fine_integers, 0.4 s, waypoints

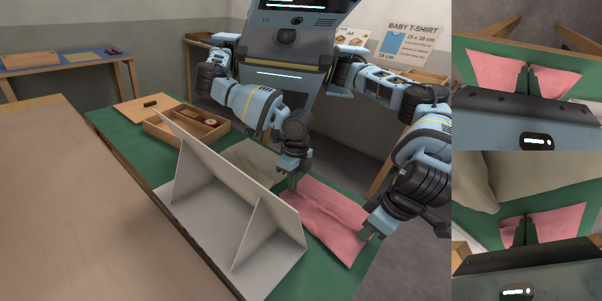R 539 117 797, 10 14 -99, -85 53 -1, 2. L 652 300 797, -10 -13 -99, 83 -56 -1, 2. Base. Camera 1082 40 1286, -79 -20 -58, -28 96 5
53864,11743,79684,-14423,26133,1138,203,65233,30038,79717,27015,14415,-2257,202,0,0,0

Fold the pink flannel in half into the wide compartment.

54003,10891,85910,-14756,26041,1186,0,64908,29586,85864,26751,14833,-2228,0,11,9,-1
